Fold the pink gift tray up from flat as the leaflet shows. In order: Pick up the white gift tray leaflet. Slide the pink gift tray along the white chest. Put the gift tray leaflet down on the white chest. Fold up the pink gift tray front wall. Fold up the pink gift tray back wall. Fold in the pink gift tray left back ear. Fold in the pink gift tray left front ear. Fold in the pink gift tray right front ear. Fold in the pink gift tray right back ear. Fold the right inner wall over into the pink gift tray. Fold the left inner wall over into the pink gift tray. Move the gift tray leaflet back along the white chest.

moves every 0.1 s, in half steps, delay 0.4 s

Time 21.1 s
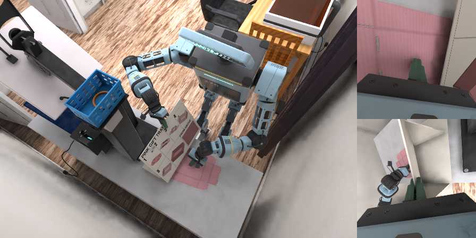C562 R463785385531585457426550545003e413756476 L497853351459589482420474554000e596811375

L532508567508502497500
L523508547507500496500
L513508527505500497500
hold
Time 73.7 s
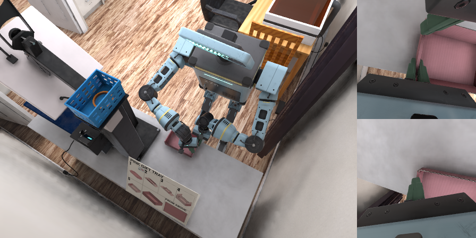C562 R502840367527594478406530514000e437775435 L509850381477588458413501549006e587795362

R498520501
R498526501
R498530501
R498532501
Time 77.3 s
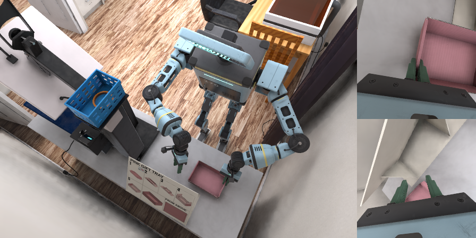C562 R478801330483587455466538586048e447756421 L549846314477588460414501551006e633771353

R473460491494536502505 L544514414
R472460494494538502500 L527516447
R475460497494538502506 L511516483500502500514
R477460501494536502500 L501510502
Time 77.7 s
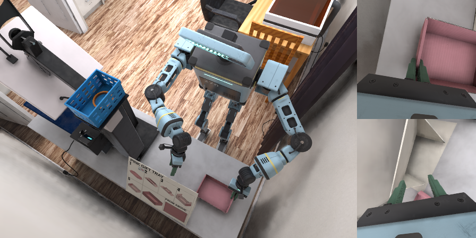C562 R471793326470585458491542590059e451752417 L559847293477589460414501551006e633769352

R479460501494536502505 L502510503500500500520
R481462503496536501500 L497496499
R478470503496534501500 L498482501
R464514492497522502500 L498448501
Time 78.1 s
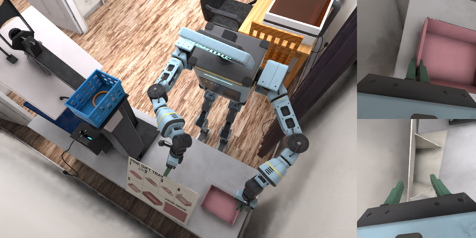C562 R465784325458583464516546587070e456747415 L565849281476588460414500552006e630770352

R456554483 L497418499e521458496
R468550487500502500500 L484408494498500501500e511456491
R490518495 L465412487499502506500
L453416483500502507500
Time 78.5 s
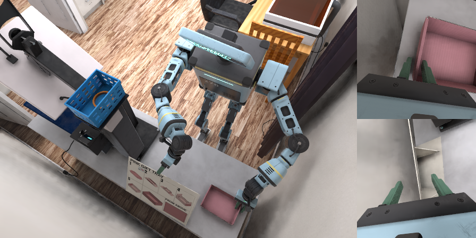C562 R460776325449582473538549578075e462742412 L565849281476588460414500552026e631770352

R502498499 L446418480498502508500
L445418481497502509500
L446418483497502509500
L446416487497502509500
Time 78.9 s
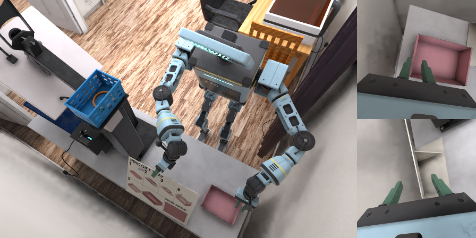C562 R454784323448582475541550576075e463746411 L562830280474587459415499552026e633762350

L449416491498502508500
L450414492497502509500
L448414493498500511500e470466491
L450414499498500511500
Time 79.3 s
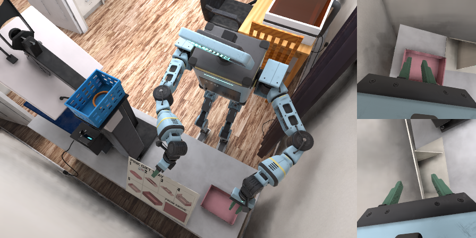C562 R454784323448582475541550576075e463746411 L550812276468585458416494553026e627757348

L451410501497502509500
L453414504497502509500
L456418502498502508500
L472448501499502506500
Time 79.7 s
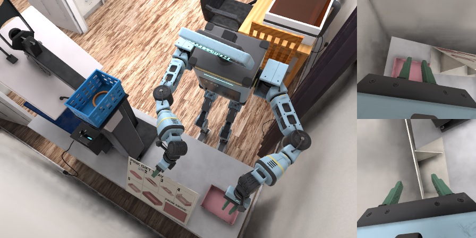C562 R454784323448582475541550576075e463746411 L538794274461581457417489554026e621751345

hold
hold
hold
hold
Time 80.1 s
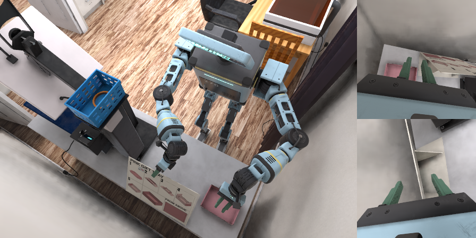C562 R454784323448582475541550576075e463746411 L528774275455577456418484555026e614745344

hold
L501500502
R500498500 L501498502
hold
